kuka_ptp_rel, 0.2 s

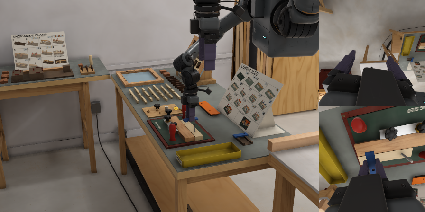R joints 38 53 -74 107 -70 -35 119, 330 -261 111, 0 0 -100, 25 -97 0, 23. L joints 0 135 4 111 -74 43 119, 371 466 593, 0 0 -100, 0 -100 0, 94. Torso joints 742. Base. Camera 540 1539 883, -3 -93 -36, -100 4 -2

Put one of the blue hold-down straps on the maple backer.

R: PTP_REL {A1 -0.44, A2 -0.20, A3 -0.20, A4 -1.07, A5 1.18, A6 -0.10, A7 -1.29}
R: GRIP(0.0)
